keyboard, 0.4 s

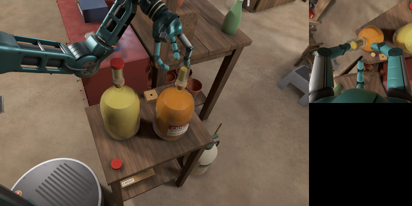R 110 460 534, 38 88 -27, -73 47 50, 59, tips 0 -37 153, 33 19 152, -33 19 152. Base. Camera 1559, 6 79 61, 100 -8 0

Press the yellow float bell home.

> r1
